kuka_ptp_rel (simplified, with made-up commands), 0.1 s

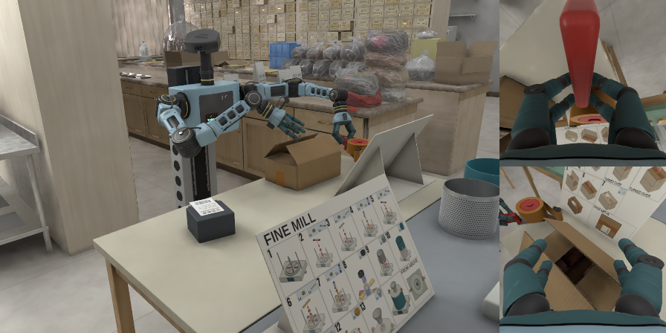R joints 67 21 -57 106 -136 69 -59, 556 71 1011, 62 56 -55, 67 -74 1, 100, tips 19 -58 131, 19 58 131, -19 58 131, -19 -57 131. L joints 102 83 -103 92 -79 66 65, 518 441 888, 36 -21 -91, 53 85 1, 15, tips 19 14 130, 19 -17 131, -19 -16 131, -19 15 131. Torso joints 602. Base. Camera 1567 -1101 1396, -71 63 -33, 67 74 -3

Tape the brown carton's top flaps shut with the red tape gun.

R: PTP_REL {A1 -0.36, A2 -2.93, A3 -1.00, A4 -2.45, A5 -2.70, A6 -1.48, A7 1.01}
R: GRIP(100.3)
L: PTP_REL {A1 3.88, A2 -0.57, A3 -0.55, A4 1.36, A5 -0.16, A6 1.73, A7 -0.87}
L: GRIP(0.5)
